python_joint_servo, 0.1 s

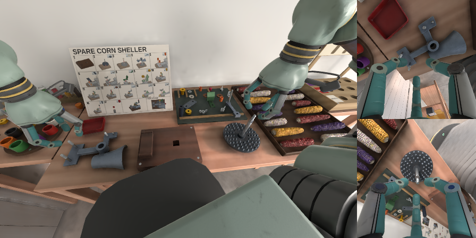R joints 132 80 -91 131 -117 151 86, 261 -373 175, 0 2 -100, 0 100 2, 39, tips 0 -28 146, 24 14 146, -24 14 146. L joints 117 45 -99 113 -106 112 -73, 432 211 123, 0 0 -100, -21 -98 0, 46, tips 0 32 147, 27 -16 147, -27 -15 147. Torso joints 194. Base. Head -22 47. Camera 98 -31 429, 63 -25 -73, -37 -93 0
right.servo_j([2.309, 1.404, -1.584, 2.282, -2.049, 2.630, 1.499])
right.gripper.move(0.039)
right.move_thumb(0.000, -0.028, 0.146)
right.move_index(0.024, 0.014, 0.146)
right.move_middle(-0.024, 0.014, 0.146)
left.servo_j([2.039, 0.790, -1.735, 1.971, -1.847, 1.954, -1.266])
left.gripper.move(0.046)
left.move_thumb(0.000, 0.032, 0.147)
left.move_index(0.027, -0.016, 0.147)
left.move_middle(-0.027, -0.015, 0.147)
torso.move(0.194)
base.move(0.000, 0.000, 0.000)
head.move(-0.384, 0.821)

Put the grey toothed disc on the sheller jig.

right.servo_j([2.296, 1.402, -1.589, 2.280, -2.040, 2.624, 1.506])
right.gripper.move(0.040)
right.move_thumb(0.000, -0.028, 0.147)
left.gripper.move(0.047)
left.move_thumb(0.000, 0.031, 0.147)
left.move_index(0.028, -0.016, 0.147)
left.move_middle(-0.027, -0.016, 0.147)
